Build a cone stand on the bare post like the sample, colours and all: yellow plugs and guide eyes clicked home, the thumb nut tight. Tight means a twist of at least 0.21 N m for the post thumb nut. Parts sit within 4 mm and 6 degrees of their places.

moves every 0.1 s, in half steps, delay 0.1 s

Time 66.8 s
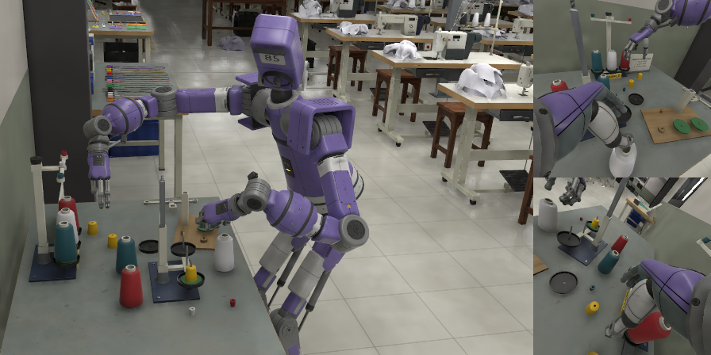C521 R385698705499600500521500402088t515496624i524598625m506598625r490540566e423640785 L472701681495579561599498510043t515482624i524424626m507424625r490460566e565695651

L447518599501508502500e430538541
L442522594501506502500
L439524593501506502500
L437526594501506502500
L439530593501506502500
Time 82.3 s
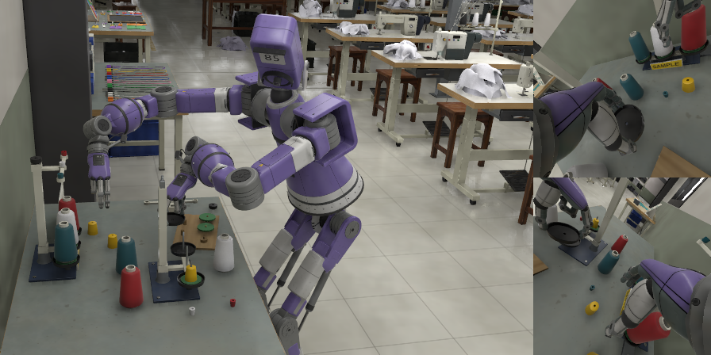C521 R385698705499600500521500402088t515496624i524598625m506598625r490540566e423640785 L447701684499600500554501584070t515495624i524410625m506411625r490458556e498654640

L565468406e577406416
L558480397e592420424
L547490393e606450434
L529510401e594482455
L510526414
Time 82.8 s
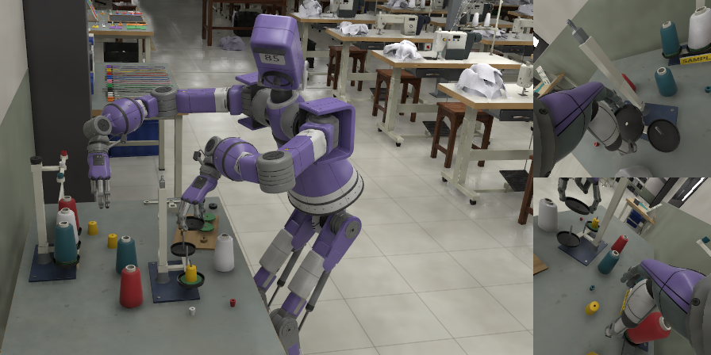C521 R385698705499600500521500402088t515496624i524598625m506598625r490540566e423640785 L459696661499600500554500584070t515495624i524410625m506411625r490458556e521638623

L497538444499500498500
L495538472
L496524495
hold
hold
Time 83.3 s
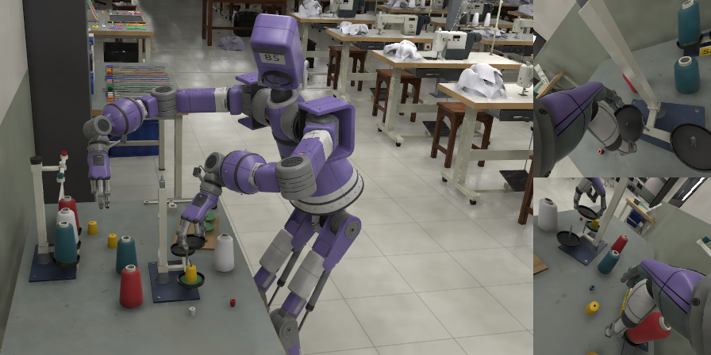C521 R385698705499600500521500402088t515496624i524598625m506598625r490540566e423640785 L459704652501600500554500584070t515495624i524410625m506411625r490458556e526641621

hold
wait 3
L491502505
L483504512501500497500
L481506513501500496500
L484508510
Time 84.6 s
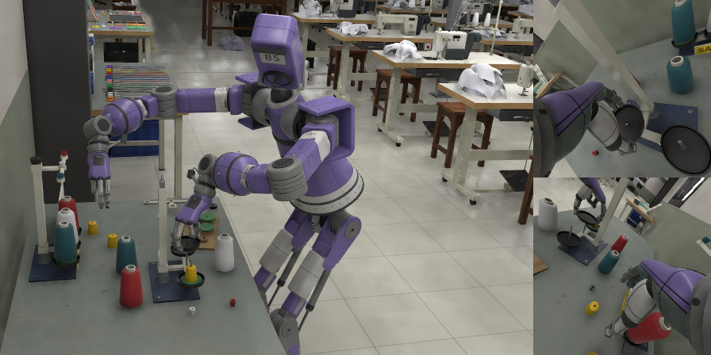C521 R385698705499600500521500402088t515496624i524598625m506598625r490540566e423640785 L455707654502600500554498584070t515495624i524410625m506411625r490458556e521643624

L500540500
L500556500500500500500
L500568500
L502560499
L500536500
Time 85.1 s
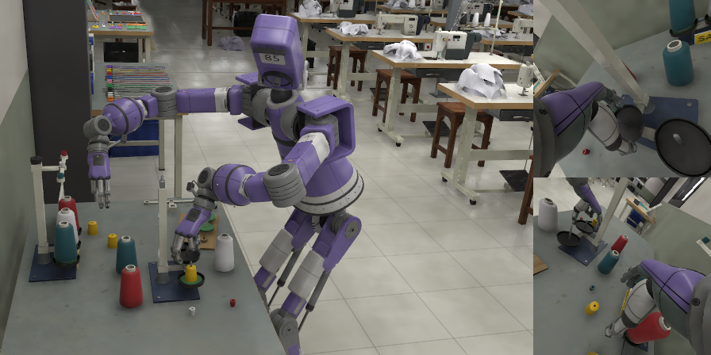C521 R385698705499600500521500402088t515496624i524598625m506598625r490540566e423640785 L455720654503600500554498584070t515495624i524410625m506411625r490458556e520650625

L500516500
L500506500
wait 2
L500500500t501491500i500504500m500504500
Lt500501500i500500501m500501500
L500498500i500499500m500499500
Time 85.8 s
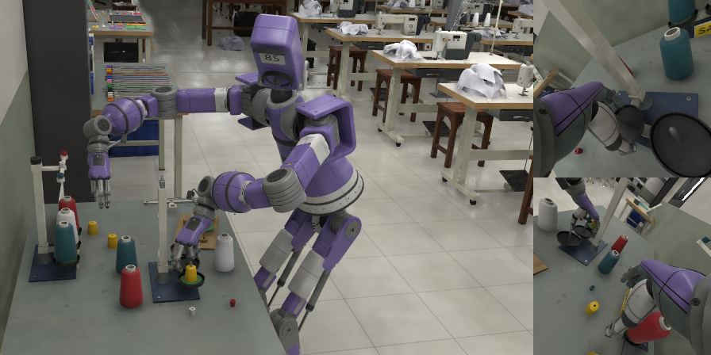C521 R385698705499600500521500402088t515496624i524598625m506598625r490540566e423640785 L455723654503600500554499584071t515496624i524410625m507410625r490458556e520651626

L500496500t500501500i500499500m500498500
L500484500t500501500i500498500m500498500e499484496
L500468500t500502500i500497500m500497500
L508438504t500508500i500493500m500493500r500501504
L520412508t500507500r500502506
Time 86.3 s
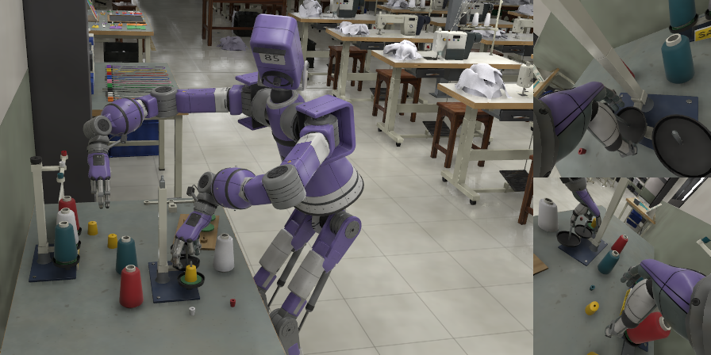C521 R385698705499600500521500402088t515496624i524598625m506598625r490540566e423640785 L456716655502600500554498584080t515500624i524405626m507406625r490458557e520647624

L535400515500504500500r500502507e522450484
L546400529500510500500r500501506e524446483
L548410547499522498500e517452488
L544418565501532497500e506460494
L525436584500538500500r500500501e474468509
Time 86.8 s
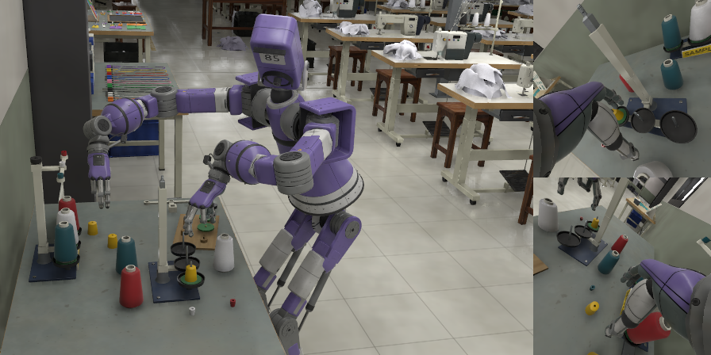C521 R385698705499600500521500402088t515496624i524598625m506598625r490540566e423640785 L466692664502600500565499576089t515505624i524401625m507402625r490460565e525635621

L505456600500538500500e440476523
L489480614500540500500e414490538
L482502614502538499500e411506548
L482524612502538499500e413518555
L484540612502540499500e419526560
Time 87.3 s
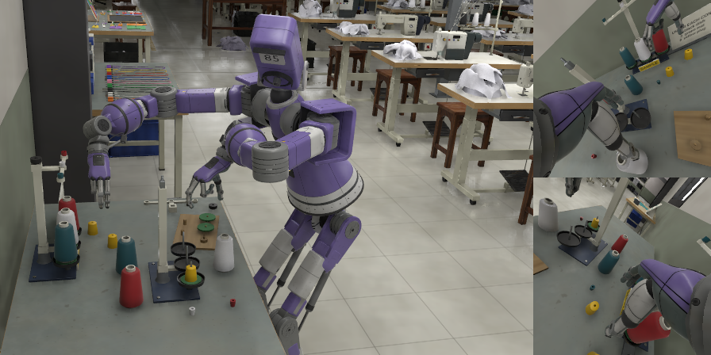C521 R385698705499600500521500402088t515496624i524598625m506598625r490540566e423640785 L465688691501600499587499550089t515505624i524401625m507402625r490460566e505634631

L489554603501540502500e431536558
L494562597503538501500e443544556
L499570594503538501500e453548554
L499576587503538501500e463550553
L502582578503538501500e474550547
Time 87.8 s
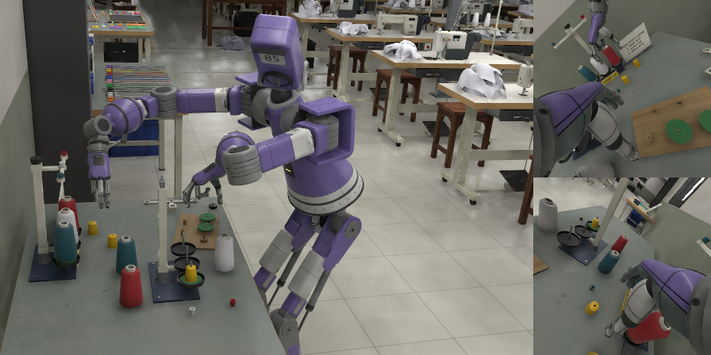C521 R385697705499600500521500402088t515496624i524598625m506598625r490540566e423640785 L463705716501600499598499518089t515505624i524401625m507402625r490460566e490644646

L503584569503536501500e482550540
L502568548501528502500e491538529
L502550529501520502500e497526516
L500524513
hold
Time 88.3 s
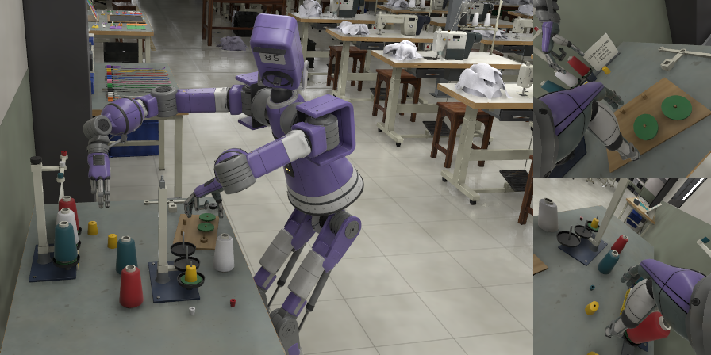C521 R385698705499600500521500402088t515496624i524598625m506598625r490540566e423640785 L463720728500600500600500496089t515505624i524401625m507402625r490460566e487653653

L500500500502500499500
hold
hold
L499514504t500496500i500503500m500503500
L501528510t500494500i500505500m500505500e507534508
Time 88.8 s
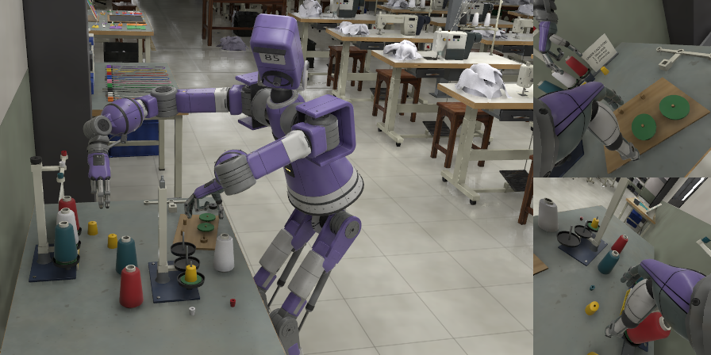C521 R385698705499600500521500402088t515496624i524598625m506598625r490540566e423640785 L463720728500600500600500496087t515504624i524402625m507402625r490460566e488654653

L501540516i500505500m500505500e515556512
L502544518t500495500i500505500m500505500e521566512
L501542516t500494500i500505500m500505500e522562514
L501536515t500494500i500505500m500505500e515546514
L499526511t500495500i500505500m500505500
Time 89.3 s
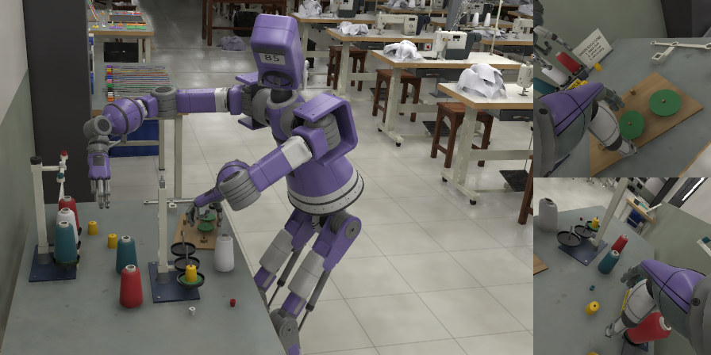C521 R385698705499600500521500402088t515496624i524598625m506598625r490540566e423640785 L464731732501600500600499496069t515495624i524411625m506410625r490460566e492667656

L501516508t500495500i500505500m500505500
L501508504t500495500i500505500m500505500
Lt500495500i500505500m500505500
Lt500495500i500505500m500505500
Lt500496500i500505500m500505500
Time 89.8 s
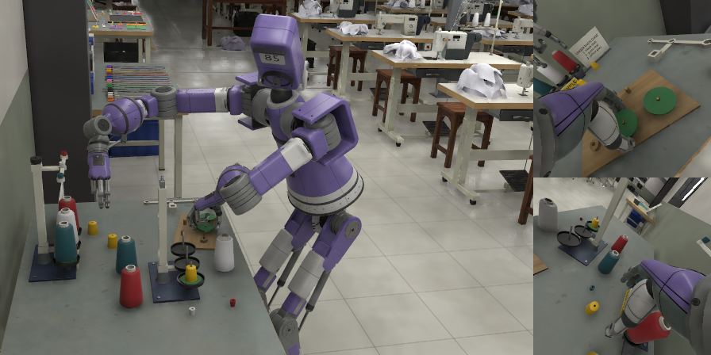C521 R385698705499600500521500402088t515496624i524598625m506598625r490540566e423640785 L464733733500600500600500496055t515488624i524418625m506418625r490460566e492669657

Lt500496500i500505500m500505500
Lt500501500i500505500m499500500
Lt500496500i500501500m500501500
Lt501490499i500502499m500503499r500499498
Lt501485498i499504499m500506498r500500497
Lt501487499m500506499
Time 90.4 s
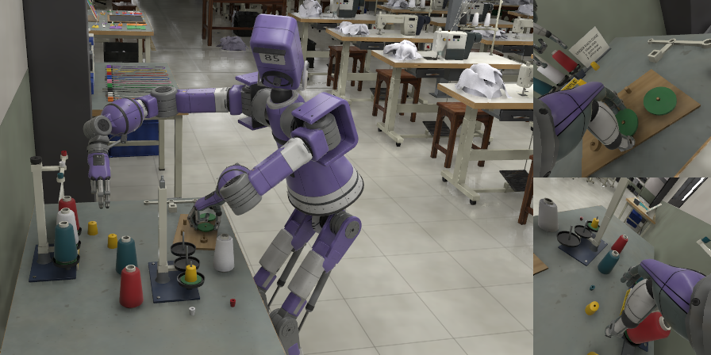C521 R385698705499600500521500402088t515496624i524598625m506598625r490540566e423640785 L464733733500600500600500496050t515486624i524421625m506421625r490459564e492669657

Lt501487499i499508500m500507499r500500497
Lr500500497
hold
Lt500487498r500500497
hold
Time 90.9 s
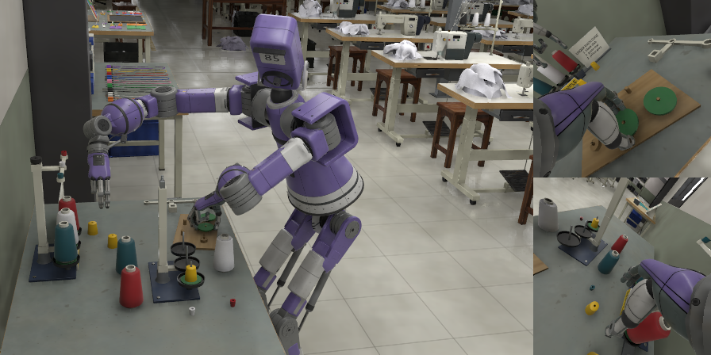C521 R385698705499600500521500402088t515496624i524598625m506598625r490540566e423640785 L464733733500600500600500496049t515486624i524421626m506421625r490460560e492669657

L500490500
L499476498r500499498
L495464485500496500500
L491456467500490500500e500472477
L484442446500478500500r500499499e505464465
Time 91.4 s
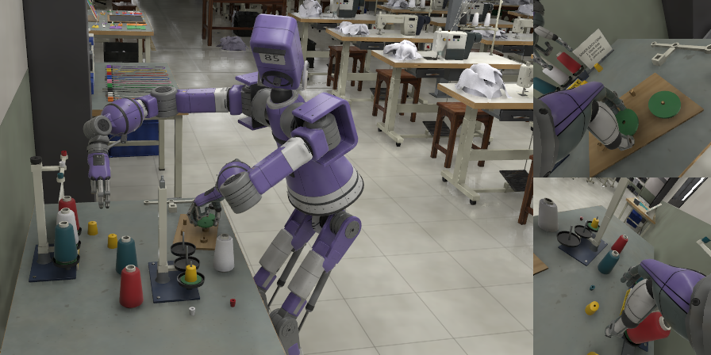C521 R385698705499600500521500402088t515496624i524598625m506598625r490540566e423640785 L463725729500600500600500500049t515486624i524421626m506421625r490459557e492666654

L480430429498468501500e511460458
L480424418498462501500e516458454
L482426411500462500500e525458449
L485432408500462500500e529460450
L487438403500460500500e535460450
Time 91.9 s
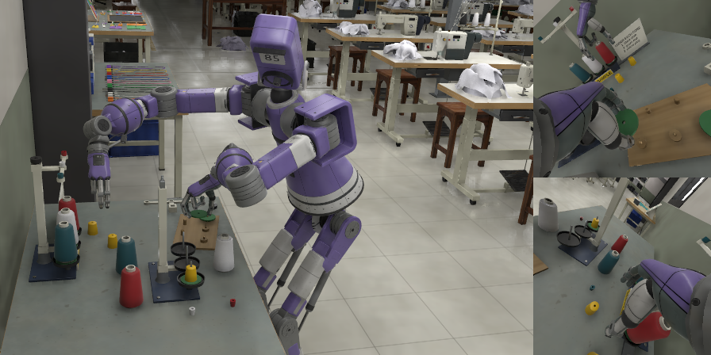C521 R385698705499600500521500402088t515496624i524598625m506598625r490540566e423640785 L458708709499600501595500530049t515486624i524421626m506421625r490458556e497655642

L492452399499462498500
L496462391499460498500
L501478387498460501500
L505492386498462501500e566482454
L506506384498462501500e570484457
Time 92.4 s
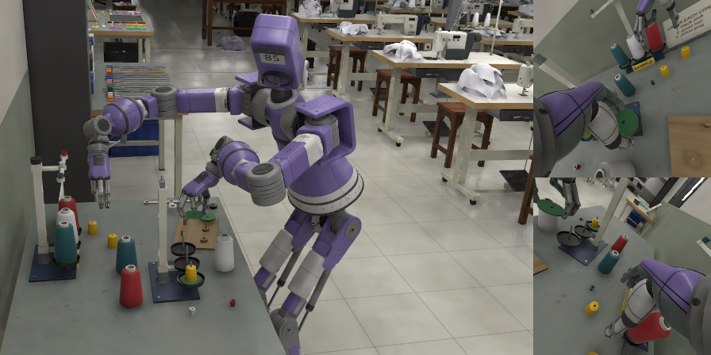C521 R385698705499600500521500402088t515496624i524598625m506598625r490540566e423640785 L458700681500600500580500561049t515486624i524421626m506421625r490458556e512649629

L507514385500462500500e568490464
L507522385499462498500e564500471
L506522396499464498500e554502479
L505520418498472501500e542500486
L503516448499482503500
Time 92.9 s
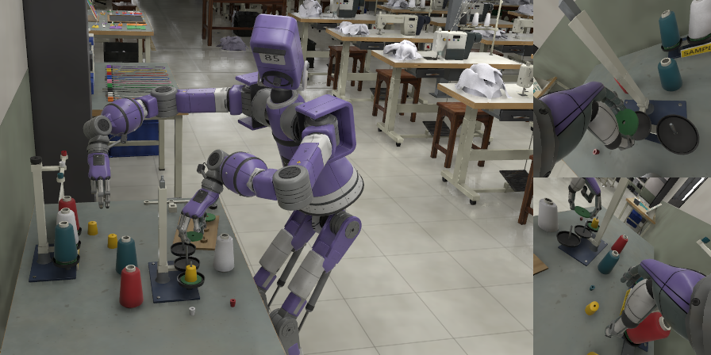C521 R385698705499600500521500402088t515496624i524598625m506598625r490540566e423640785 L459704655500600500557500582049t515486624i524421626m506421625r490458556e527648622

L500508477498490501500
L499504492
hold
hold
hold
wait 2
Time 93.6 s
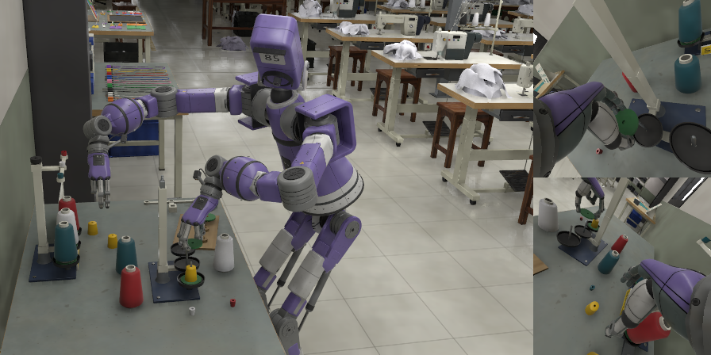C521 R385698705499600500521500402088t515496624i524598625m506598625r490540566e423640785 L459706652500600500553500585049t515486624i524421626m506421625r490458556e528648622

L492502507
L484504514502500499500
L482506515
L485506512
L490508508501500502500
L493508505
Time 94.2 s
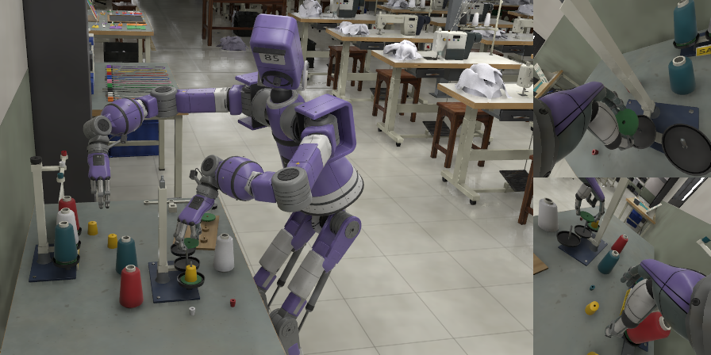C521 R385698705499600500521500402088t515496624i524598625m506598625r490540566e423640785 L456707654500600500553500584049t515486624i524421626m506421625r490458556e524650624

L498510501
L498514501
L500520500
L500528500
L502542499
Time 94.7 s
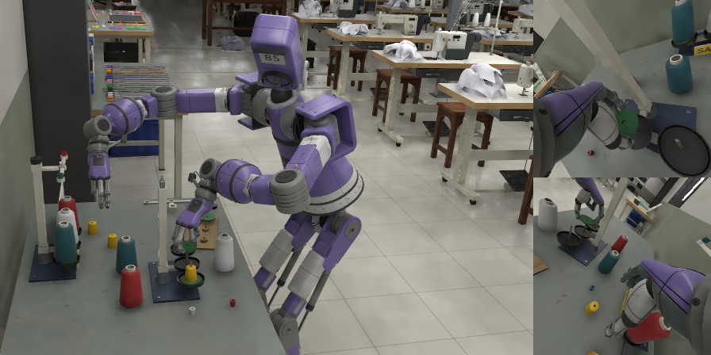C521 R385698705499600500521500402088t515496624i524598625m506598625r490540566e423640785 L455711655499600501553500584049t515486624i524421626m506421625r490458556e524652624

L500550500e499518504
L500544500
L500528500
L500512500
hold
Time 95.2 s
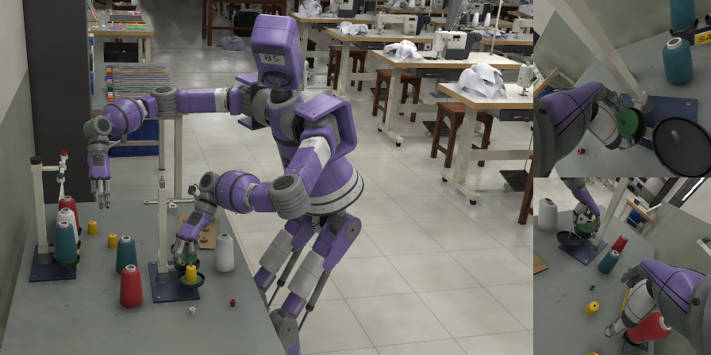C521 R385698705499600500521500402088t515496624i524598625m506598625r490540566e423640785 L455720655499600501553500585049t515486624i524421626m506421625r490458556e524656625

L500502500
hold
hold
hold
L500498500t501493500i500504500m500503500
L500496500t501500500i500501500m500501500
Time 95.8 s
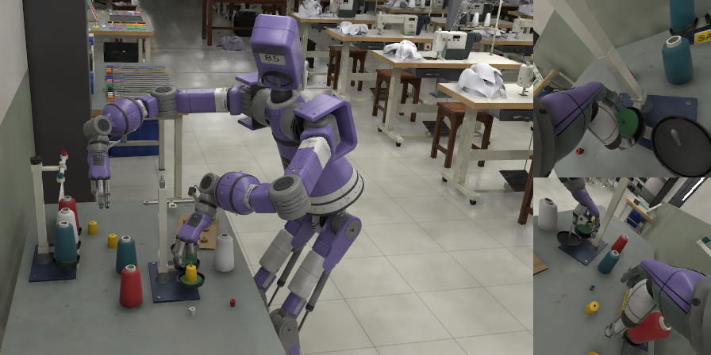C521 R385698705499600500521500402088t515496624i524598625m506598625r490540566e423640785 L455720655499600501554500584050t515486624i524421626m506421625r490458556e524656625

L500496500t500501500i500499500m500499500
L500494500t500501500i500498500m500498500
L500486500t499501500i500497500m500497500
L501470502t500502500i500497500m500497500
L506442506t500507500i500492500m500492500r500501504
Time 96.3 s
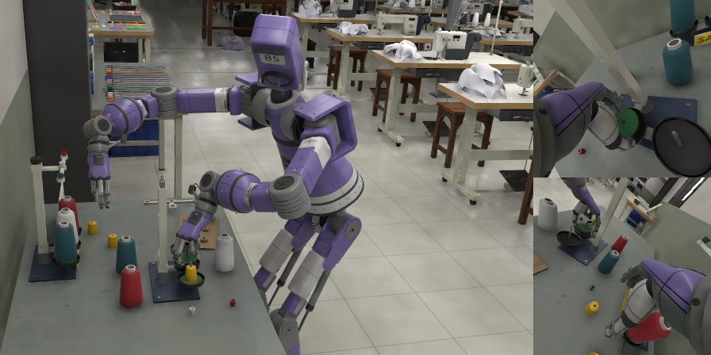C521 R385698705499600500521500402088t515496624i524598625m506598625r490540566e423640785 L456717655499600501554500584055t515488624i524418626m506418625r490458556e524655625

L516420516t500512500i500488500m500489500r500501505e501462489
L529430534500502500500t500510500r500501505
L536450555499506498500r500501505
L534476575499518498500r500501505
L523488585499530498500
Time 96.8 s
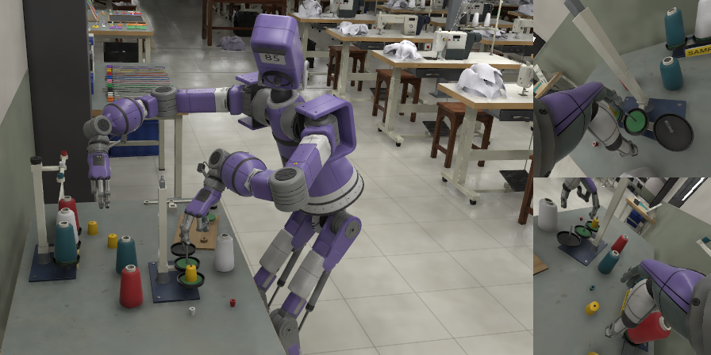C521 R385698705499600500521500402088t515496624i524598625m506598625r490540566e423640785 L462703665499600500558500581078t515500624i524406626m506407625r490460564e521650625

L512494591499536498500e455504522
L502492597502538499500e444500528
L494492599502540499500e438502534
L490494599500540500500e437504539
L487492598500540500500i499501500e437502545
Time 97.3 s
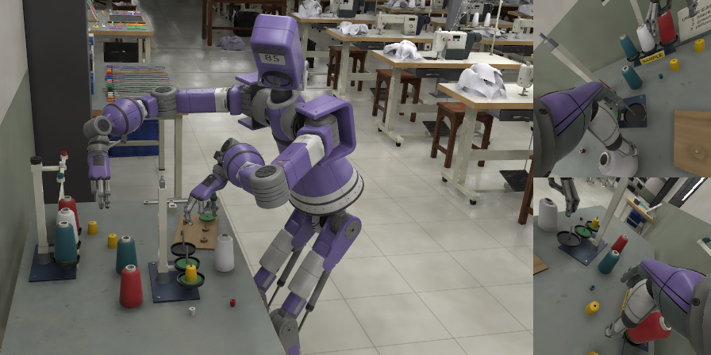C521 R385698705499600500521500402088t515496624i524598625m506598625r490540566e423640785 L462701692500600500584500554078t515500624i524406626m506407625r490460566e507651632

L488494599500540500500e439502549
L489498595502538499500e445504549
L489500597502540499500e446502553
L492504598500540500500e449504556
L494510597500540500500e455506558
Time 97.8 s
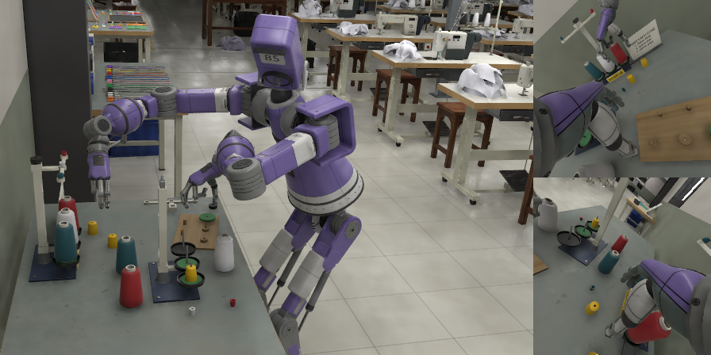C521 R385698705499600500521500402088t515496624i524598625m506598625r490540566e423640785 L460700715500600500597500526078t515500624i523407626m506407625r490460566e492652646

L498518598500540500500e459510559
L501526595502540499500e467514556
L505536587502538499500e473518552
L507546582503538501500e480520547
L511560575501538502500
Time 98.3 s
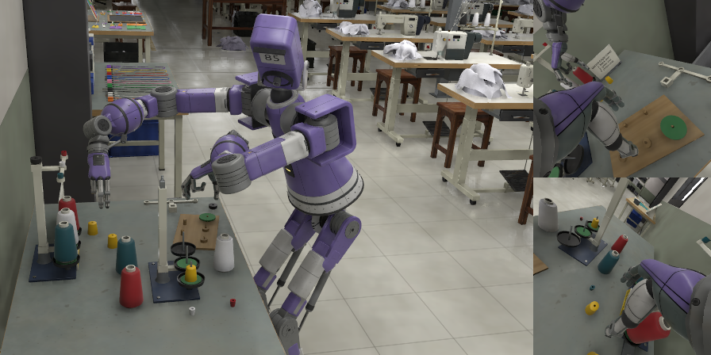C521 R385698705499600500521500402088t515496624i524598625m506598625r490540566e423640785 L460708738501600500600499491078t515500624i523407626m506407625r490460566e484655660

L511564562500536500500
L508556542502528499500
L505538521502518499500
L503520508503510501500
L501508502
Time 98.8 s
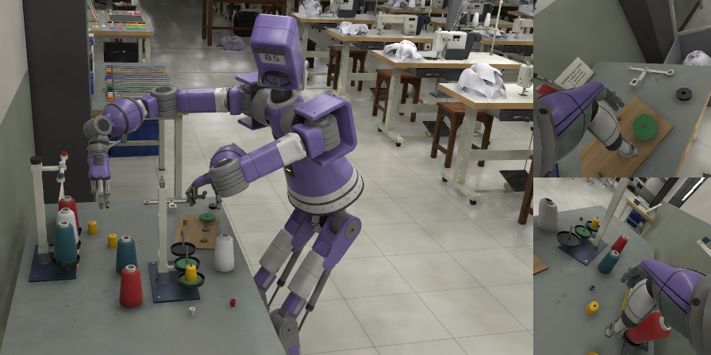C521 R385698705499600500521500402088t515496624i524598625m506598625r490540566e423640785 L462720748500600500595500469078t515500624i523407626m506407625r490460566e483661665

hold
hold
hold
L503522508t500495500i500503500m500505500e507524508
L505542515e517552518
L509554520498498501500t500495500m500505500e526568521
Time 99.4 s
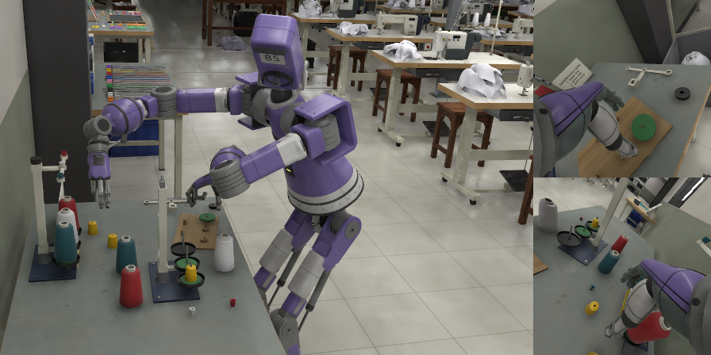C521 R385698705499600500521500402088t515496624i524598625m506598625r490540566e423640785 L462723749500600500595500470074t515498624i523409626m506410625r490460566e485665666

L509552520t500495500i500503500m500505500e531566521
L506540517500500500500m500505500e527550516
L504528511t500496500i500503500m500505500e520536510
L502512506t500496500i501503500m500505500e510518505
L501504502t500496500m500505500
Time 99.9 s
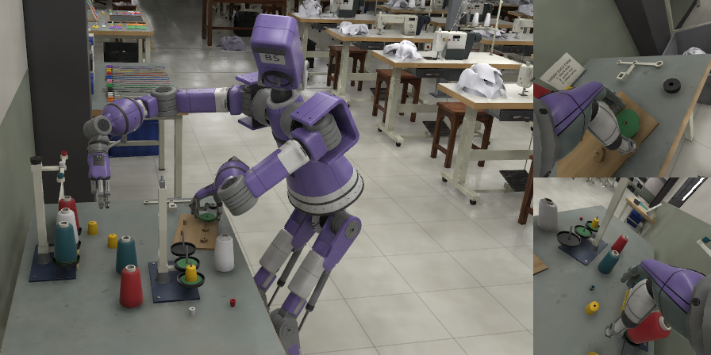C521 R385698705499600500521500402088t515496624i524598625m506598625r490540566e423640785 L464733753500600500595500470060t515491624i523413626m506418625r490460566e491677670

Lt500496500i500503500m500505500
Lt500496500i500503500m500505500
Lt500496500i500503500m501500500
Lt500501500i500504500
Li500504500
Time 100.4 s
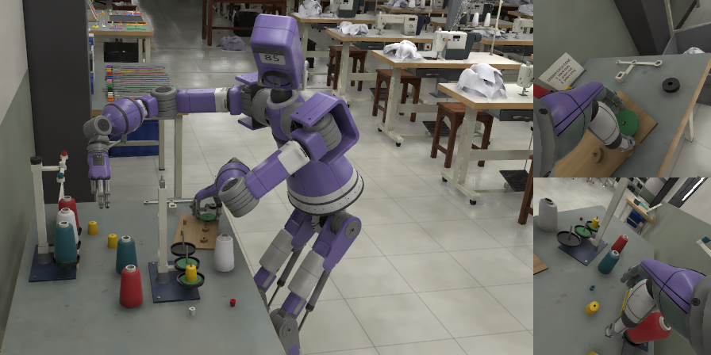C521 R385698705499600500521500402088t515496624i524598625m506598625r490540566e423640785 L464733753500600500595500470054t515487625i524417626m506420626r490460566e491677670

Li500504500
Li500505500
Li500506500
Li500506500
Lt500495499i500502499m499503499
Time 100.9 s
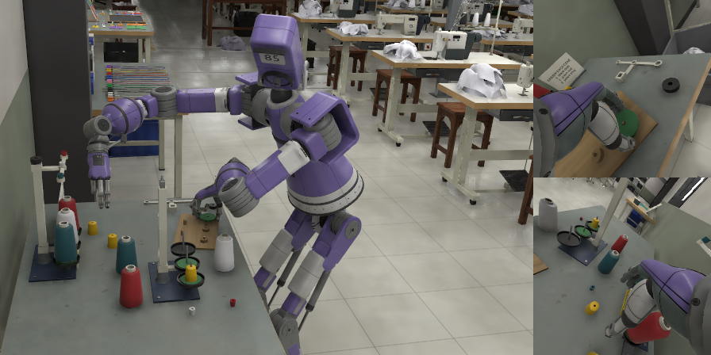C521 R385698705499600500521500402088t515496624i524598625m506598625r490540566e423640785 L464733753500600500595500470053t515490624i524424626m507420626r490460566e491677670

Lt501489499i499503499m499505499r500500498
Lt501484499i499505499m499506499r500500497
R499492504500502500500t500507500i500493500m500494500 L500492500t501487499
R496480512500504500500t500512500i500488500m500488500 L500480500t500486499i499508499m500507499r500500497
R486466528500512500500t500513500i500487500m500487500 L495470493t500487499i499509499r500500497
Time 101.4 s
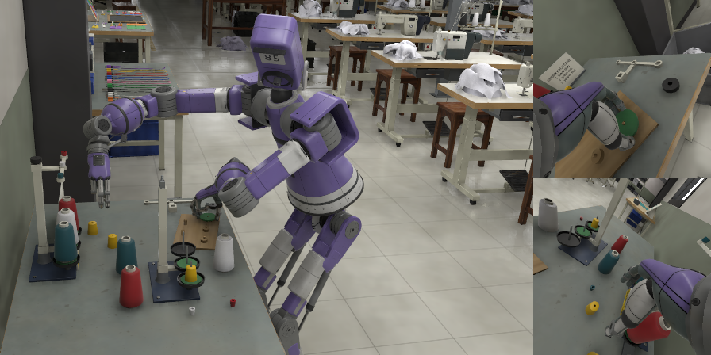C521 R385697706499600500520500402081t515499624i524595625m506595625r490540566e423639786 L464732753500600500595500470049t515486624i524423626m506421625r490460563e490676670

R478456548500520500500t500513500i500487500m500488500 L490462478
R470476553500526500500t500504500i500498500m500499500 L480450456r500500497
R461516547500526500500t500508500i500496500m500497500r500500498 L472434438e498448439
R457560536499528498500t500502500i500497500m501496500r501500500 L469426424i500507499r500499497e503436429
R450586532500532500500t500503500i500496500m500497500 L467424416e511432422
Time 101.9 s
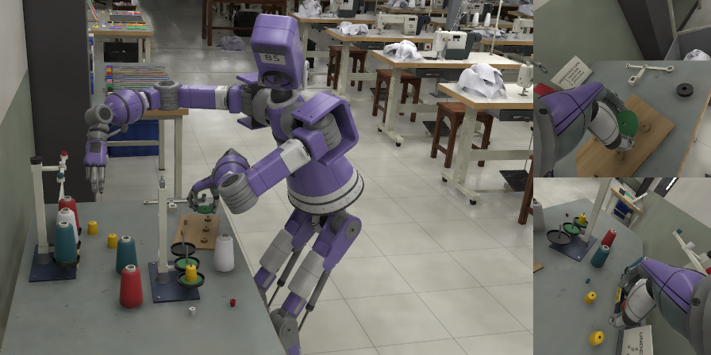C521 R378694716499600500502500400054t515514624i524582625m506584625r490540565e424638794 L460719744500600500595500470049t515487625i523424626m506422625r490460559e490666658

R448596533500536500500t499500500m500499500r500500501 L469428409
R450592532500536500500t500502500i500499500m500499500 L474436407r500499499
R455582530501530502500t500499500 L477444398
R469560521501522502500t500499500 L482456392
R482536510501514502500t500499500 L483470385i499507499r499499499e575452423
